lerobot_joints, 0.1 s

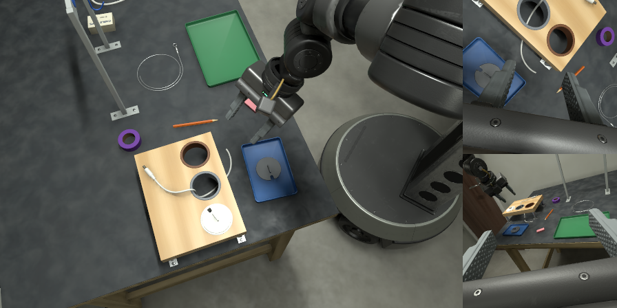R joints 48 54 -33 141 -35 -1 -82, 424 -97 292, 28 96 -7, 95 -29 -14, 110. L joints -16 133 10 139 -66 -7 58, 390 508 196, 29 40 -87, 96 -17 24, 57. Torso joints 626. Camera 203 814 843, 25 -34 -91, -84 -54 -2
{"right_j1.pos": 48.1, "right_j2.pos": 53.7, "right_j3.pos": -33.0, "right_j4.pos": 140.7, "right_j5.pos": -35.1, "right_j6.pos": -1.1, "right_j7.pos": -81.8, "right_grip.pos": 100, "left_j1.pos": -16.3, "left_j2.pos": 133.3, "left_j3.pos": 10.5, "left_j4.pos": 139.1, "left_j5.pos": -65.7, "left_j6.pos": -7.4, "left_j7.pos": 57.7, "left_grip.pos": 52, "t1.pos": 626.4}

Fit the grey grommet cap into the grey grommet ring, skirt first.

{"right_j1.pos": 48.0, "right_j2.pos": 53.7, "right_j3.pos": -33.0, "right_j4.pos": 140.7, "right_j5.pos": -35.0, "right_j6.pos": -1.0, "right_j7.pos": -81.8, "right_grip.pos": 100, "left_j1.pos": -21.2, "left_j2.pos": 135.2, "left_j3.pos": 10.3, "left_j4.pos": 137.2, "left_j5.pos": -65.3, "left_j6.pos": -4.5, "left_j7.pos": 67.3, "left_grip.pos": 44, "t1.pos": 626.4}
